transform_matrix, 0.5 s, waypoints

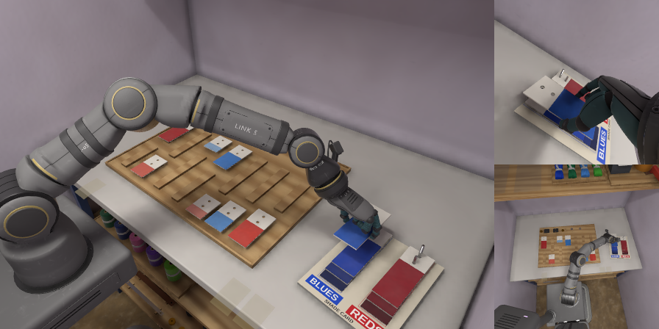R 498 -441 82, 25 -3 -97, -10 -99 1, 33, tips 13 8 104, 12 69 105, 5 37 53. Base. Camera -22 -612 651, 58 53 -62, 65 -76 -4
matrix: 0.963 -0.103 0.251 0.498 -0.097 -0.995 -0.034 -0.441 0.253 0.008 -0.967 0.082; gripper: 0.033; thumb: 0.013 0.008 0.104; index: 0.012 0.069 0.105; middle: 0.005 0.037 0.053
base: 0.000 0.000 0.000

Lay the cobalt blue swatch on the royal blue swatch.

matrix: 0.959 -0.102 0.263 0.502 -0.097 -0.995 -0.035 -0.455 0.266 0.008 -0.964 0.071; gripper: 0.017; thumb: 0.014 0.023 0.103; index: 0.014 0.054 0.103
